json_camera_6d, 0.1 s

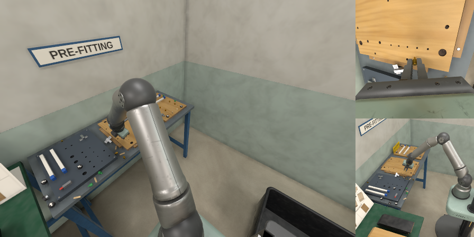R -359 110 855, -22 49 84, 80 59 -13, 10. Base. Camera 674, 0 -77 -63
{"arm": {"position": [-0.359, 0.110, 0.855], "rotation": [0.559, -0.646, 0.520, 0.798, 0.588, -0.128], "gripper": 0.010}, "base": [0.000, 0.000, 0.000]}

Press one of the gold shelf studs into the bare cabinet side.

{"arm": {"position": [-0.335, 0.089, 0.881], "rotation": [0.626, -0.454, 0.634, 0.716, 0.657, -0.237], "gripper": 0.000}, "base": [0.000, 0.000, 0.000]}
